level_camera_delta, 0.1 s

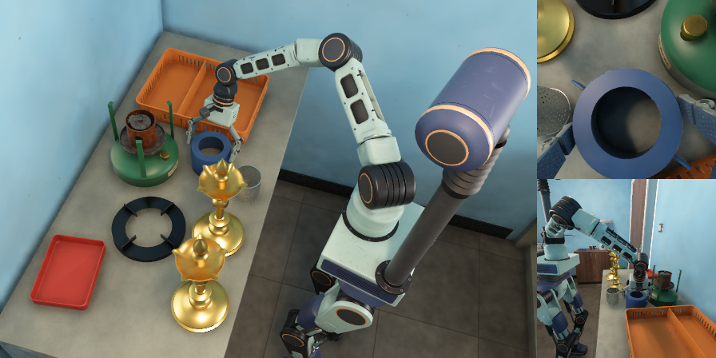R -47 1352 1052, -16 92 -34, -92 -1 40, 138. Base. Camera 1417, 8 81 58, 99 -10 0

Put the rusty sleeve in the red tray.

R500476500
